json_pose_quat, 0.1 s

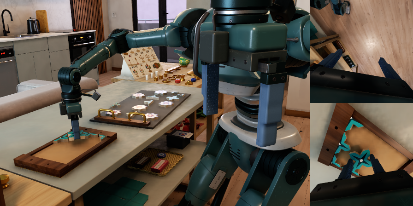R 486 -291 57, 0 -1 -100, 3 100 -1, 49. L 358 472 339, 0 0 -100, 0 100 0, 110. Base. Camera 589 792 479, -34 -89 -29, -93 36 -3
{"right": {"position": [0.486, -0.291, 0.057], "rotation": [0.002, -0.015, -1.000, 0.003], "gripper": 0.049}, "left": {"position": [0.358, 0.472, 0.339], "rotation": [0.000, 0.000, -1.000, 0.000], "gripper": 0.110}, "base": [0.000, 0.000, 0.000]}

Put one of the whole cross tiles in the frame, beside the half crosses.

{"right": {"position": [0.486, -0.291, 0.048], "rotation": [0.000, -0.015, -1.000, 0.003], "gripper": 0.044}}
